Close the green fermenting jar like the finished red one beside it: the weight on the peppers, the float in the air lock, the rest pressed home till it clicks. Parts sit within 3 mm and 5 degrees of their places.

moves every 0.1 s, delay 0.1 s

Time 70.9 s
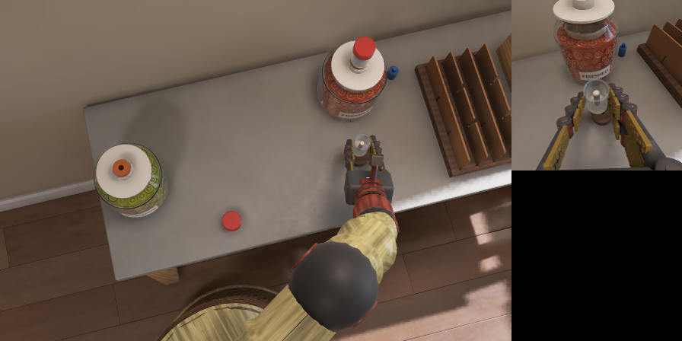C576 R561841349504566575600499495037e527703265

R456461493500492501500
R452465492500491501500
R451469492500490501500
R449470492500489501500
R448472491500489501500
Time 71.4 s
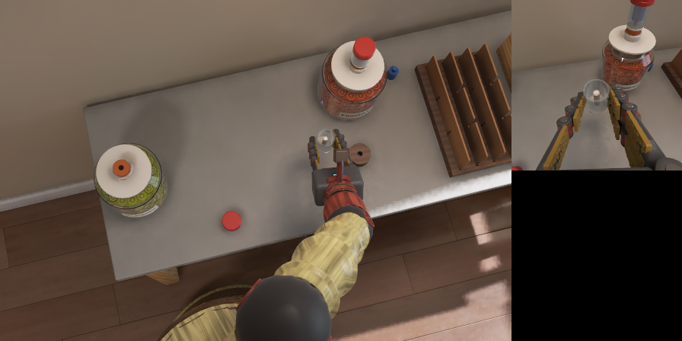C576 R537822346493566575600499510037e510688253

R447474491500489501500
R446475491500488501500
R445476491500488501500
R445477490500488501500
R445478490501487501500
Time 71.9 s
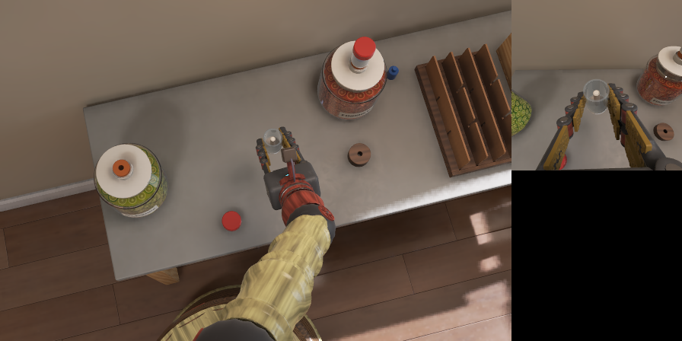C576 R510809343480567572596499528037e497678241

R445479490501487501500
R445480490500488501500
R445481491500488501500
R444482491500488501500
R444483491500489501500
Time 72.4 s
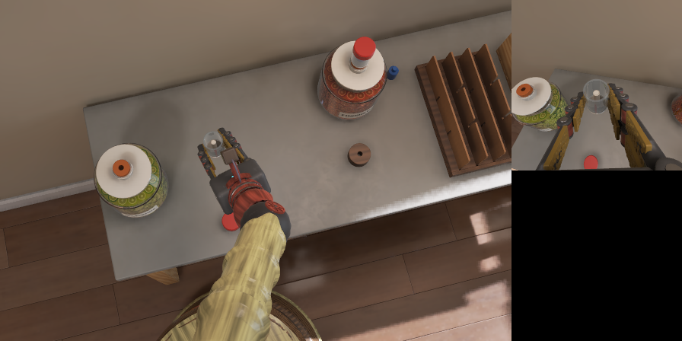C576 R481799339466566567588499547037e489674228

R444485490500489501500
R443487490500490501500
R443490490500490501500
R443496490500491501500
R446503491500492502500
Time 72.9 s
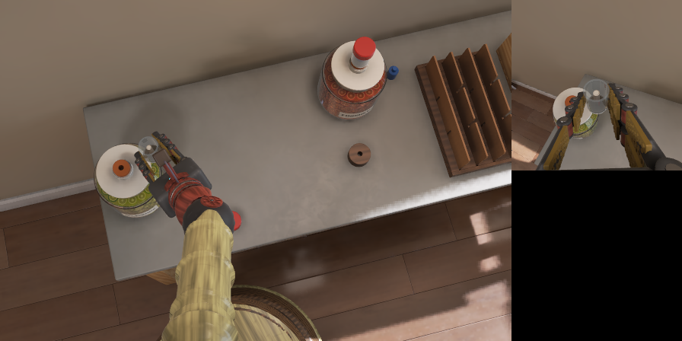C576 R451794334455567560579499561037e488672220

R458514493500494502500
R473522495500495501500
R487520497
R497514498
R501507499
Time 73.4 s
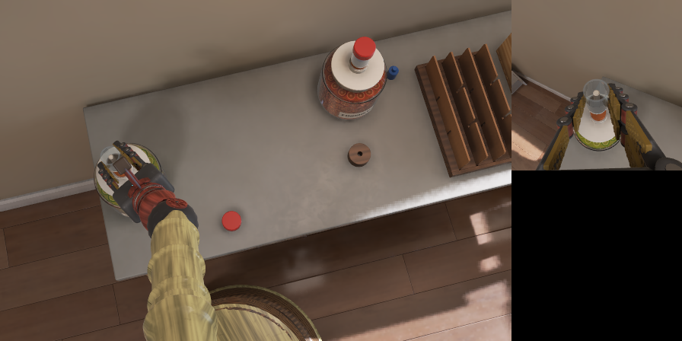C576 R435802332450566556574500567037e488677226

hold
hold
hold
hold
hold
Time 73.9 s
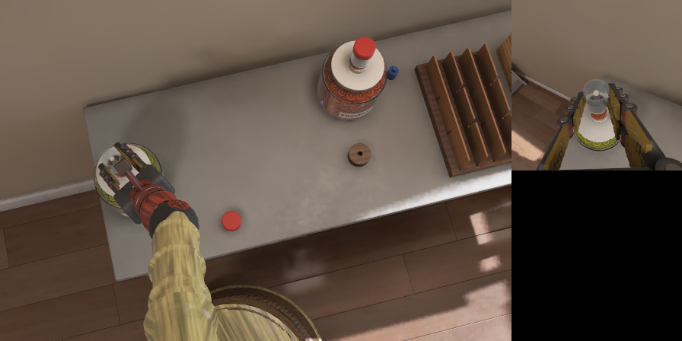C576 R435804332450566556574500567037e488678227

hold
hold
hold
R502499500
R503499500
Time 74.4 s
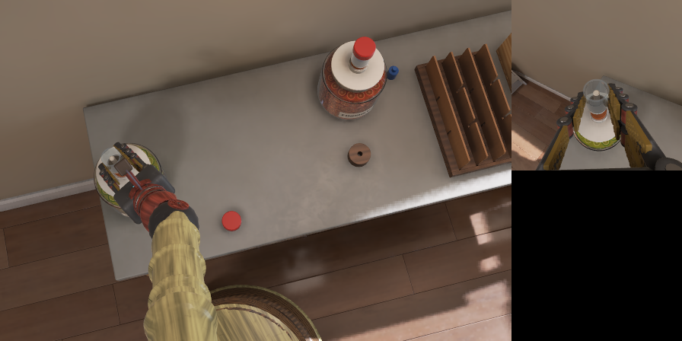C576 R435804332450566556574500567037e488678227

hold
hold
hold
R501501500500499501500
R501503500
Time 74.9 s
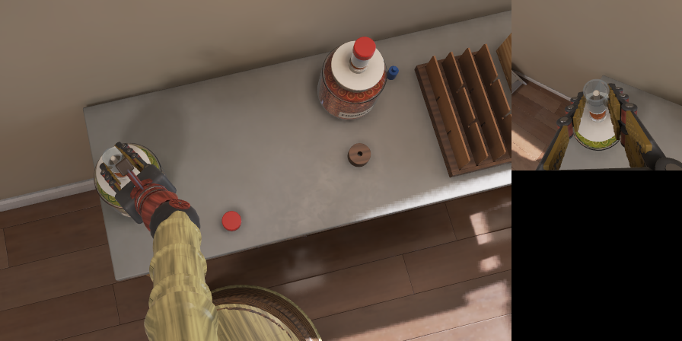C576 R435804332450566556574500567037e488678228

R501504500500500501500
R501503499
R501503499
R501503499
hold
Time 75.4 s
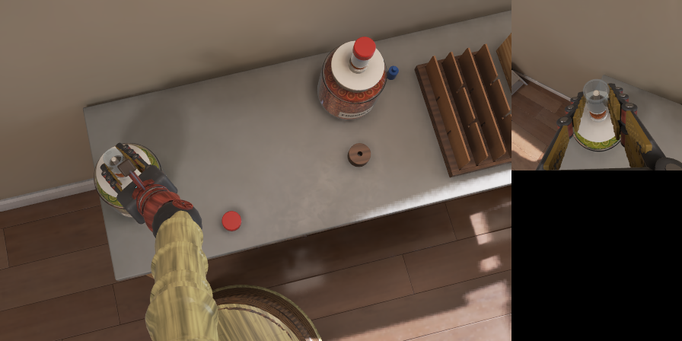C576 R435806332449566555574501567037e487680229

hold
hold
R501503500
R501507500
R501509500
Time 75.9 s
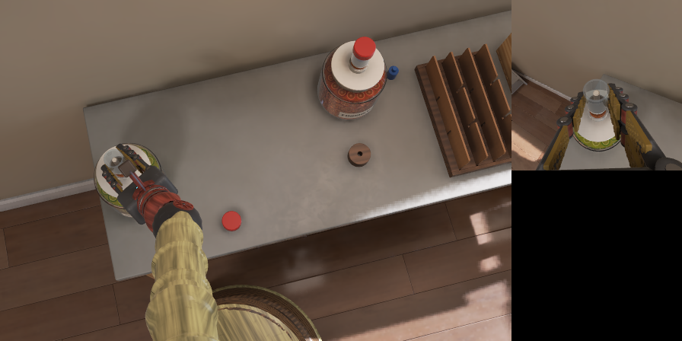C576 R435808332449566555574500567037e487680230

R501508499
R501509499
R502510499
R502510498500500499500
R502512499
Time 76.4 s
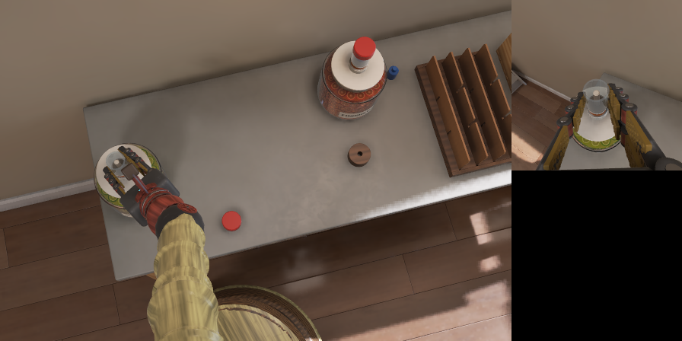C576 R435812332448565556574500568037e486683233

R502512499
hold
hold
R501506499
R501502500499500499500
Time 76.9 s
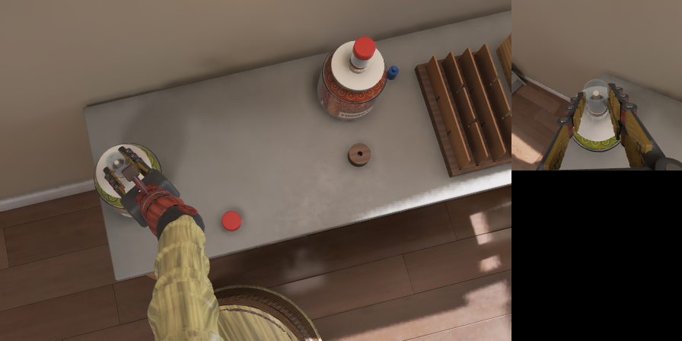C576 R435812332449565556574500567037e486684233

R501499500
R501498500
R501497500
hold
hold
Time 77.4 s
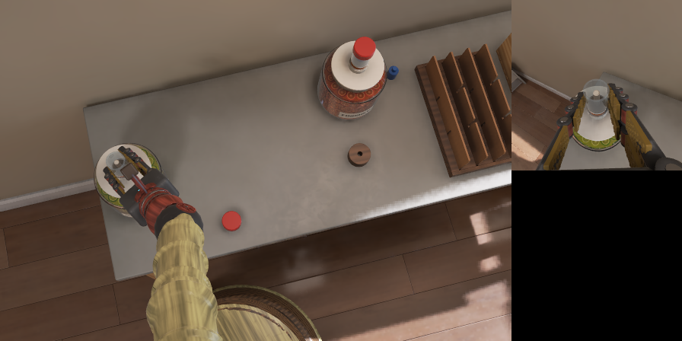C576 R435812332449566556574500568037e487683232

R501498500500500501514
R501499500500500501517
R501500500
hold
hold
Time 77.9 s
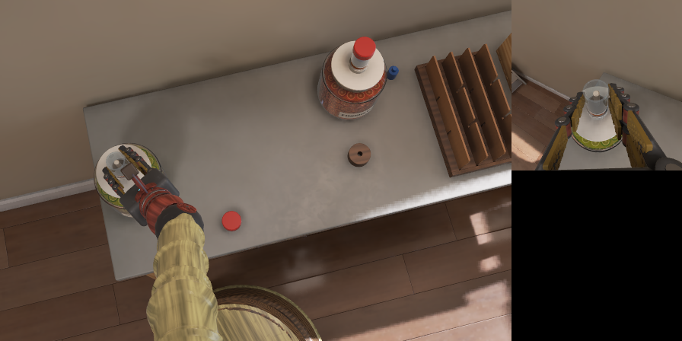C576 R435812332449565556574500568043e486683233

hold
hold
hold
hold
R506492493
